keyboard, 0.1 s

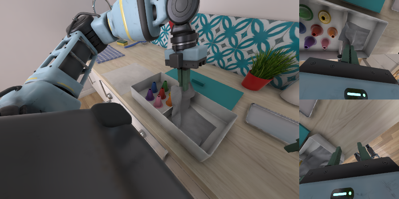R 285 201 38, 0 100 0, 19 0 -98, 50. L 117 214 271, 18 96 -23, 60 -30 -74, 2. Base. Head 49 46. Camera 1245, 0 72 70, 100 0 0

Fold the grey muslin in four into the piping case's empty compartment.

L> f9 s5 i2 j2 x2
